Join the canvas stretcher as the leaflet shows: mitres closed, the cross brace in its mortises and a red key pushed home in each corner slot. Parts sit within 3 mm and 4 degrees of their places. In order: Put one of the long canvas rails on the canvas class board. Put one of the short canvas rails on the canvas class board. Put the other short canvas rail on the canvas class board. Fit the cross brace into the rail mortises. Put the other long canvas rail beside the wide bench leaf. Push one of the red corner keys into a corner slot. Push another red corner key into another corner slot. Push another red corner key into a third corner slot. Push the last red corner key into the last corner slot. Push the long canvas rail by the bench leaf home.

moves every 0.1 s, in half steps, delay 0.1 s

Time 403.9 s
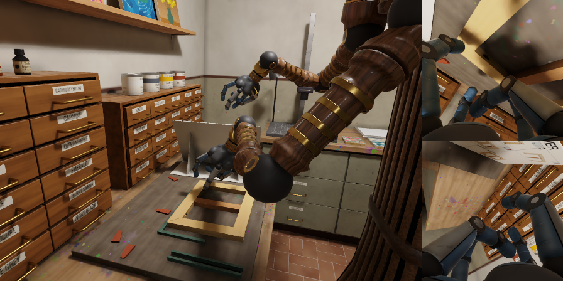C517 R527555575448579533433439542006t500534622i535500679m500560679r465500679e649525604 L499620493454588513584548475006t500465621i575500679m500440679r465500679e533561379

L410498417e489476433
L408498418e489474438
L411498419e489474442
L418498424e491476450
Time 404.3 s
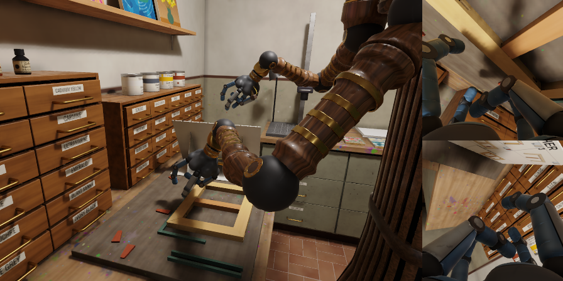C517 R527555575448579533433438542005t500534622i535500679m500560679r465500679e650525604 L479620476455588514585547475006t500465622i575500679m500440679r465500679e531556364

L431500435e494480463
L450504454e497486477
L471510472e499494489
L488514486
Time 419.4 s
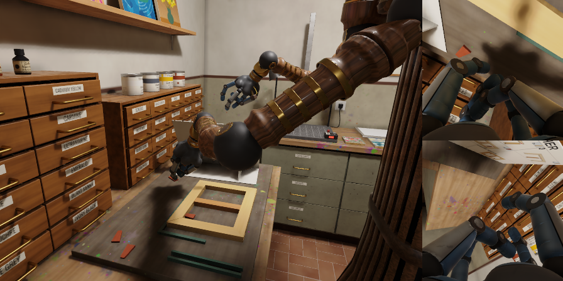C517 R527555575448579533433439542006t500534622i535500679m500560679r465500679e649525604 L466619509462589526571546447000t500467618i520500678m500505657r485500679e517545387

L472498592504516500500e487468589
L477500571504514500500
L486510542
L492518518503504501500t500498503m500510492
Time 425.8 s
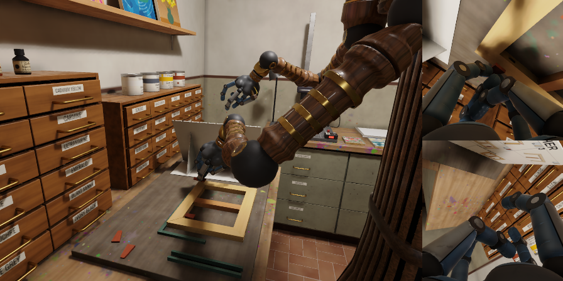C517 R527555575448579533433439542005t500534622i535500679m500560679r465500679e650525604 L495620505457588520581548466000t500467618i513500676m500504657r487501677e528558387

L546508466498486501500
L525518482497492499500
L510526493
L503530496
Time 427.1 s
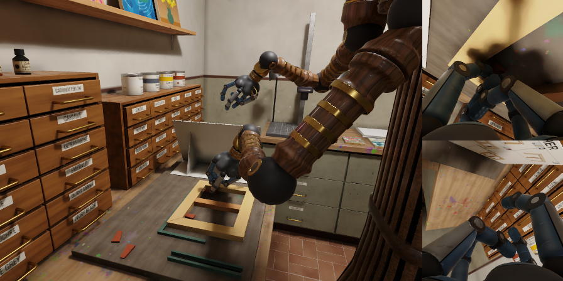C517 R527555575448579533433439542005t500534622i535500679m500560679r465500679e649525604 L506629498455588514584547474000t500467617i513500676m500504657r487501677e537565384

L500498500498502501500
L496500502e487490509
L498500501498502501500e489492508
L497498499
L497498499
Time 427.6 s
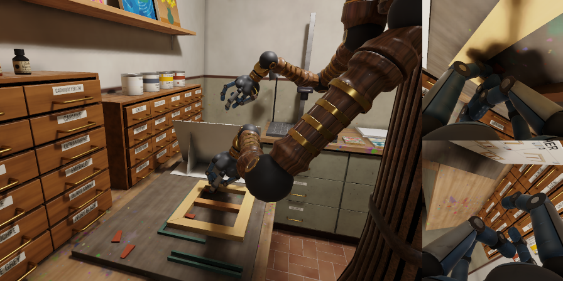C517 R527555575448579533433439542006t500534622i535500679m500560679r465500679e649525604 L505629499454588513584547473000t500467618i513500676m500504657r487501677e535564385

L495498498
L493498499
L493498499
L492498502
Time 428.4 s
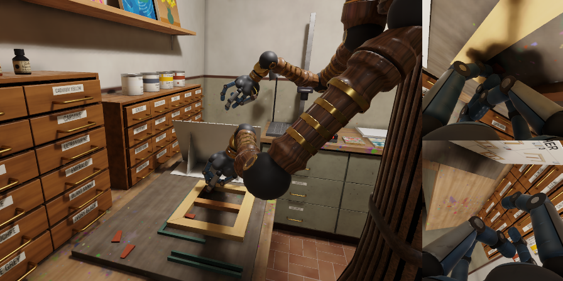C517 R527555575448579533433439542006t500534622i535500679m500560679r465500679e649525604 L501629500455588513584547472000t500467618i513500676m500504657r487501677e534563386

L491498500
L491498500502502499500
L495498498504500498500
L496498497506500499500
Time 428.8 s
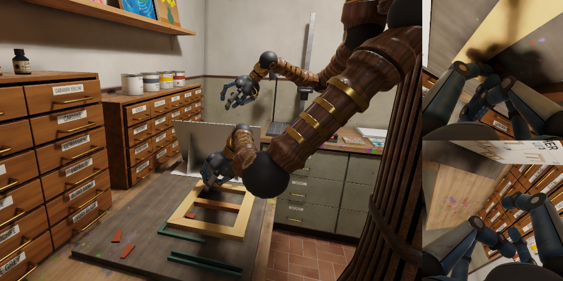C517 R527555575448579533433439542005t500534622i535500679m500560679r465500679e649525604 L499629500455588513584547472000t500467618i513500676m500504657r487501677e533562387

L501498497506500499500
L501496497504500500500
hold
hold
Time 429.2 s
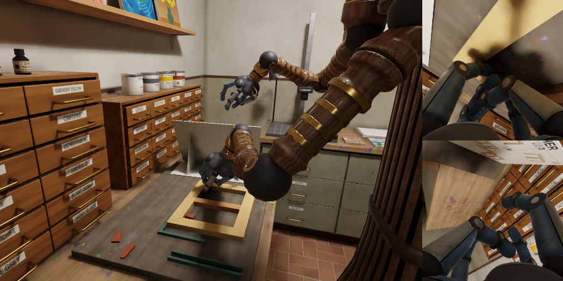C517 R527555575448579533433439542006t500534622i535500679m500560679r465500679e649525604 L499629500456588516584547474000t500467617i513501676m500504657r487501677e534563384

hold
Lt500499502i508500500r493500500
Lm500510492r492500500
hold
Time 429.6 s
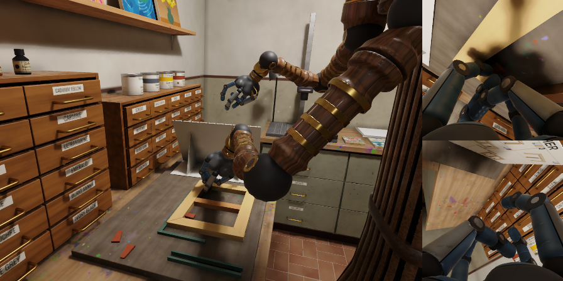C517 R527555575448579533433439542006t500534622i535500679m500560679r465500679e649525604 L499629500456588516584547474000t500467618i515501675m500505657r486501675e534563384

Lt500499503i503500502r493500501
Lt500499504i496500501r498499502
Li492499500r500499502
Lr502499502
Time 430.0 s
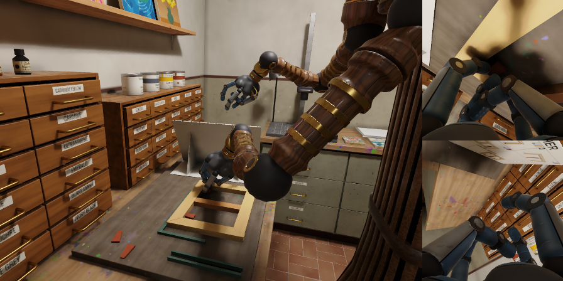C517 R527555575448579533433439542005t500534622i535500679m500560679r465500679e649525604 L499629500456588517584547474000t500467617i518501677m500505657r478501678e534563384

Li497500501
Lt500499502i501500502
Li501500502
hold
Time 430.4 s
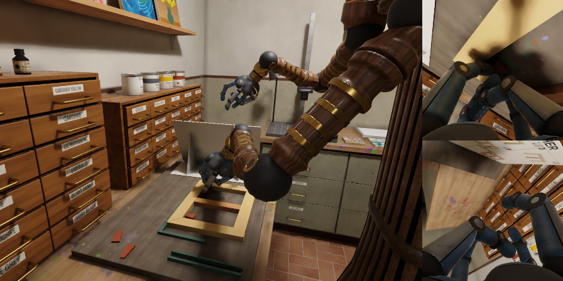C517 R527555575448579533433439542006t500534622i535500679m500560679r465500679e649525604 L499629500456588517584547474000t500467617i515500679m500505656r480500679e534563384

Lt500499503
Lm500510492
L503492496t500498504
L503482496e489492501
L501464497e485486501
L499452494501502497500e483484498
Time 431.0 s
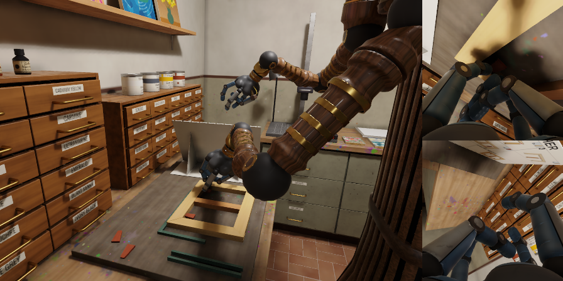C517 R527555575448579533433439542006t500534622i535500679m500560679r465500679e649525604 L499626500455588517584547474000t500467618i515500679m500505656r480500679e533562384

L490450481499508494500t500499502
L475458461495516491500m500510492
L457472437491528484500
L443486415487538475500t500499503e456444426
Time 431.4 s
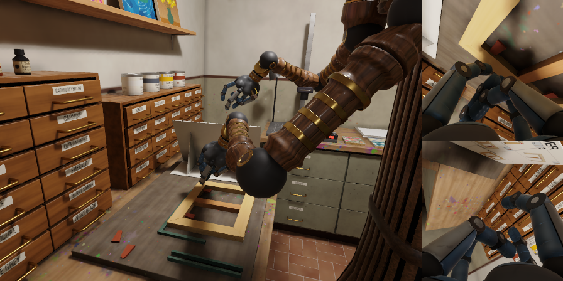C517 R527555575448579533433438542005t500534622i535500679m500560679r465500679e649525604 L495617495462590519584543465000t500467617i515500679m500505656r480500679e529558379

L433494400483546473500e449430425
L429496393480548472500t500498504e449424439
L429496393477550474500e450422459
L430496395475550475500e452424478
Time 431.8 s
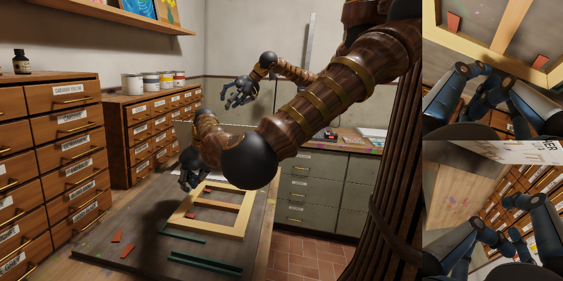C517 R527555575448579533433438542006t500534622i535500679m500560679r465500679e649525604 L482616473485598515572521434000t500467617i515500679m500505656r480500679e520545363

L431498396472550477500e452426496
L429498397471550479500t500499502e456430510
L431498396469550485500e460436519
L432498396467550488500e463442524
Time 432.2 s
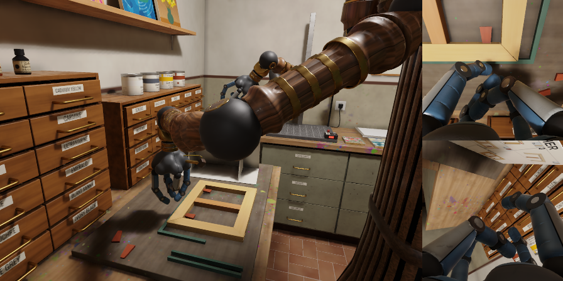C517 R527555575448579533433438542005t500534622i535500679m500560679r465500679e650525604 L467616451503600496543495410000t500467618i515500679m500505656r480500679e511529360

L436500398466550491500t500499503e468448529
L436500398466550496500e473452526
L438498402466548500500t500498504e477458521
L443500403467546502500e482466517
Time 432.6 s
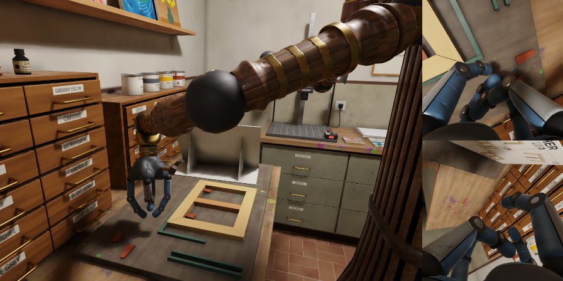C517 R527555575448579533433439542006t500534622i535500679m500560679r465500679e650525604 L453616428503596471507471405000t500467617i515500679m500505656r480500679e504518363

L455506420472538503500e489478513
L466514441480528504500e496490509
L482526467488518504500t500499502e499506514
L491532484495508503500
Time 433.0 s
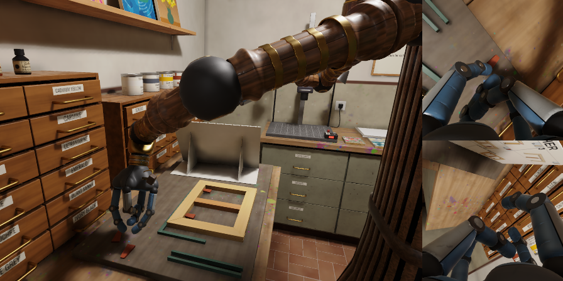C517 R527555575448579533433438542005t500534622i535500679m500560679r465500679e650525604 L443619412492589455484455412000t500467618i515500679m500505657r480500679e502512364

L499526494
L503518496t500499503
hold
Lt500498504
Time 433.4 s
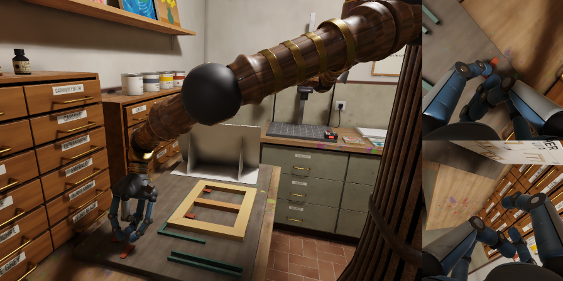C517 R527555575448579533433439542006t500534622i535500679m500560679r465500679e650525604 L443624411491588454482453413000t500467617i515500679m500505656r480500679e502515366

hold
hold
L502500499i505500500
Lt500499502
hold
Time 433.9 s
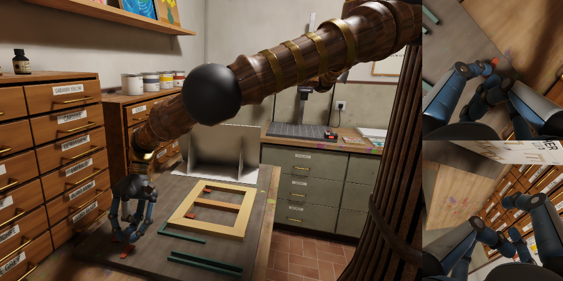C517 R527555575448579533433439542006t500534622i535500679m500560679r465500679e650525604 L443624411491588454482453413000t500467618i515500679m500505657r480500679e502515366

L501498497
Lt500499503
hold
Lt500498504
hold
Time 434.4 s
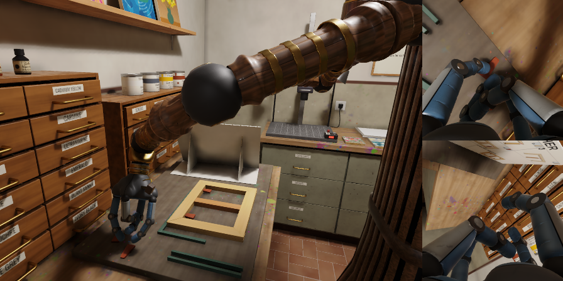C517 R527555575448579533433439542005t500534622i535500679m500560679r465500679e650525604 L443624411491588454482453413000t500467617i519500679m500505656r480500679e502515366

hold
hold
L502504499t500499502
L502512499
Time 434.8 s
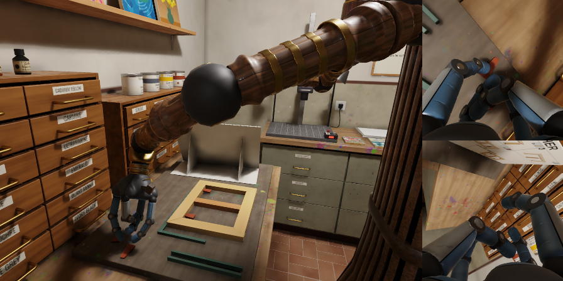C517 R527555575448579533433439542006t500534622i535500679m500560679r465500679e650525604 L443624411491588454482453413000t500467618i519500679m500505657r480500679e502515366

L502522499500502500500
L502528499t500499503
L502524499
L501516497t500498504
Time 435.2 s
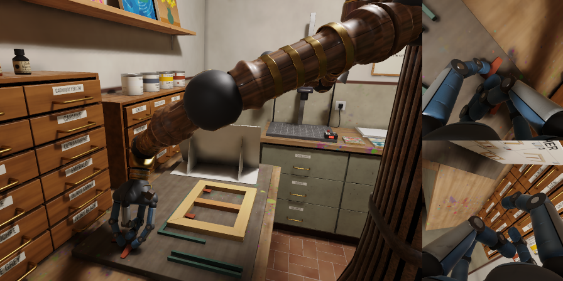C517 R527555575448579533433439542006t500534622i535500679m500560679r465500679e650525604 L443629411491588454482453414000t500467617i519500679m500505656r480500679e503518368

hold
hold
hold
Lt500499502
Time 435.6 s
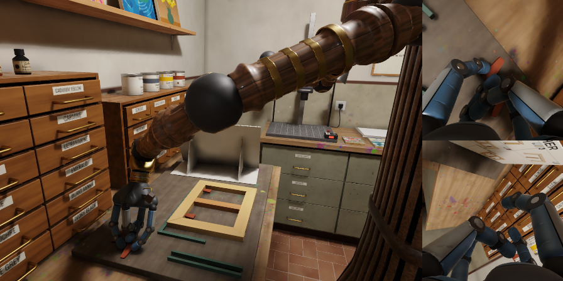C517 R527555575448579533433439542005t500534622i535500679m500560679r465500679e650525604 L443631411490588454482453414000t500467618i519500679m500505657r480500679e504519369

Li492500499r508500499
Li484500491r516500491
Lt500499503i484500491r516500491
Li484500490r516500490
Lt500498504r516500490
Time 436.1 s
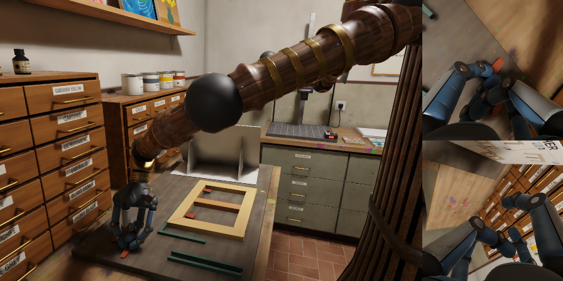C517 R527555575448579533433439542006t500534622i535500679m500560679r465500679e650525604 L442631411490588454482453414000t500467617i513500676m500505656r487500676e504519369

hold
hold
hold
Lt500499502
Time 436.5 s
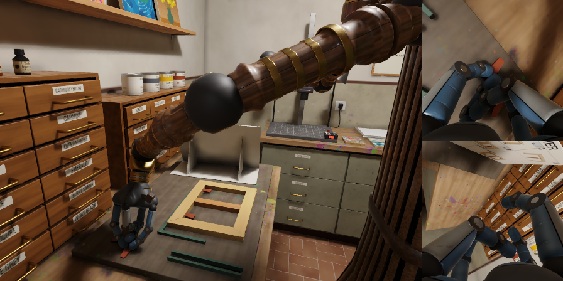C517 R527555575448579533433439542005t500534622i535500679m500560679r465500679e650525604 L442631411490588454482453414000t500467618i513500677m500505657r487500677e504519368

hold
hold
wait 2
L502494499
L502488499
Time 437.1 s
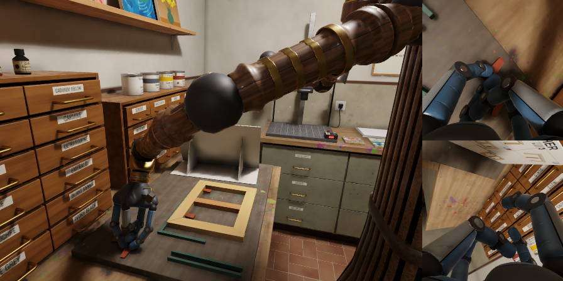C517 R527555575448579533433439542005t500534622i535500679m500560679r465500679e650525604 L442631411490588454482453414000t500467617i513500677m500505656r487500677e504519368

L503484496
L503478496
L502470499e491482500
L502464499
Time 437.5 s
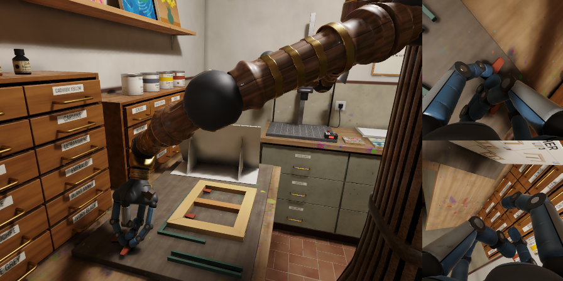C517 R527555575448579533433439542006t500534622i535500679m500560679r465500679e650525604 L443627411490588454482453414000t500468618i513500677m500505656r487500677e503518367

L504462500500498500500
L518466504505492504500
L535476511511484508500
L559486521524474515500
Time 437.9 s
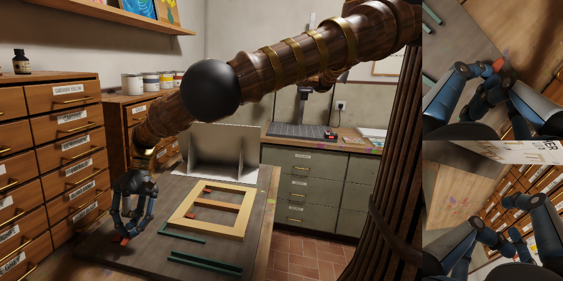C517 R527555575448579533433439542005t500534622i535500679m500560679r465500679e650525604 L444620412490589455484454413000t500467617i513500677m500505656r487500677e502513363

L581496529531464520500e535528426
L597500532536456521500e544542426
L600498537537450519500
L601498541533444512500
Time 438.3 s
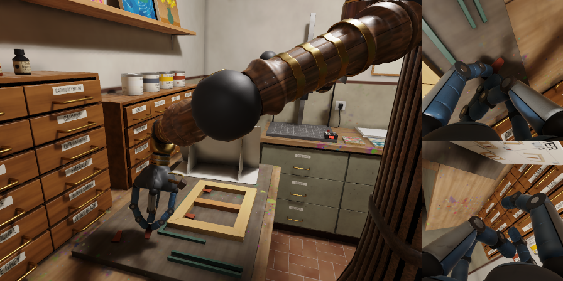C517 R527555575448579533433438542006t500534622i535500679m500560679r465500679e650525604 L460618419486595472513474404000t500467617i513500677m500505656r487500677e509518348

L601500544527440504500
L599502545516436491500e537568510
L595502546507432478500e524564537
L594502547498430467500e518564559
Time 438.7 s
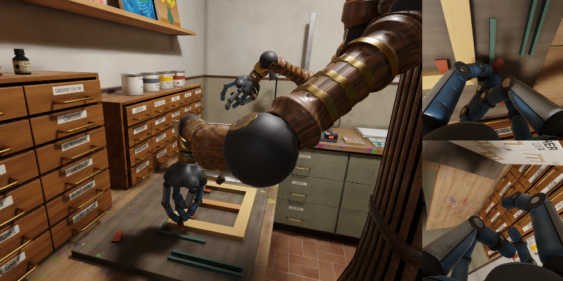C517 R527555575448579533433438542005t500534622i535500679m500560679r465500679e650525604 L482618429491599486555493417000t500467617i513500677m500505656r487500677e521533341

L593502546492432459500e501544565
L588504541487438455500e475504559
L576504536486446457500e470488550
L555506527489462467500e480490538
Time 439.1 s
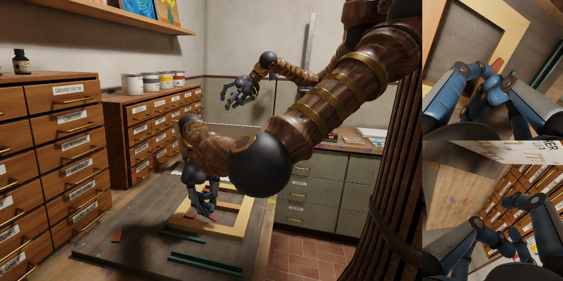C517 R527555575448579533433439542005t500534622i535500679m500560679r465500679e650525604 L503619439526595485584470454000t500467617i513500677m500505656r487500677e521541352

L538512516492476477500e485492526
L521522505496488488500e492498518
L507530501500496496500e500506513
L502534499
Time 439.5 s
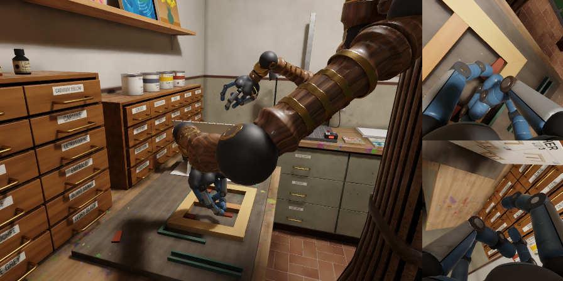C517 R527555575448579533433439542006t500534622i535500679m500560679r465500679e650525604 L512621444545588486585453475000t500467617i513500677m500505656r487500677e518540358

L501534497
L501524497
L501514497
hold
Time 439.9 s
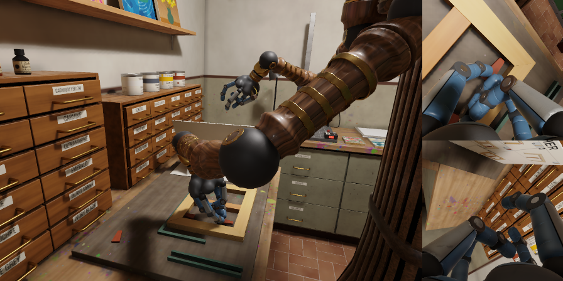C517 R527555575448579533433439542005t500534622i535500679m500560679r465500679e650525604 L512628444546588486584452475000t500467617i513500677m500505656r487500677e519542360

hold
hold
hold
L503500496
L505500497500498500500
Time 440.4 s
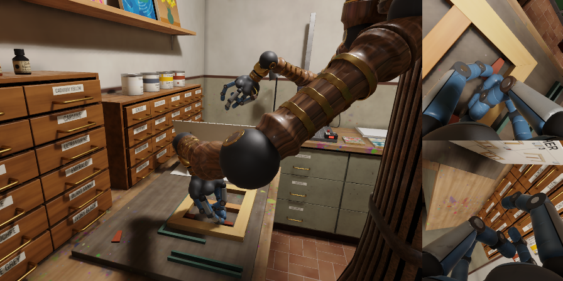C517 R527555575448579533433439542006t500534622i535500679m500560679r465500679e650525604 L512629444545588487584453475000t500467617i513500677m500505656r487500677e520543360

L507498496
L507498496501498502500
L509500495
L511500494
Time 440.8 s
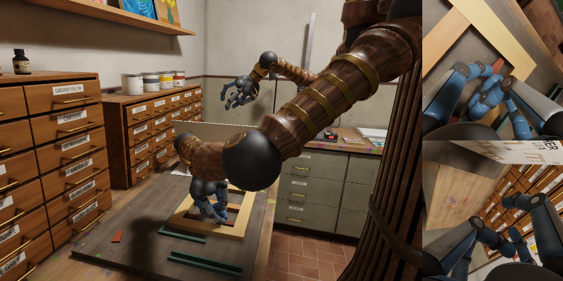C517 R527555575448579533433439542006t500534622i535500679m500560679r465500679e650525604 L513629444545588487585453476000t500467617i513500677m500505656r487500677e520543359

L511500494
L510498497
L512498496
L512498493
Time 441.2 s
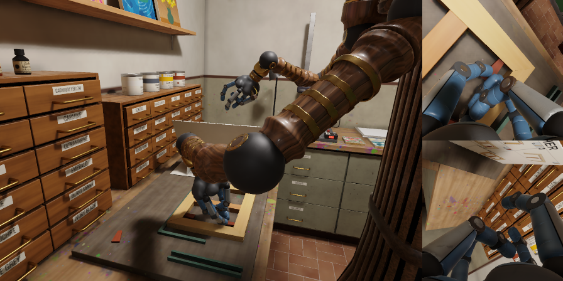C517 R527555575448579533433439542005t500534622i535500679m500560679r465500679e650525604 L515629443545588487585453476000t500467617i513500677m500505656r487500677e521544358

L512500493
L512500493
L512498493
L511498494
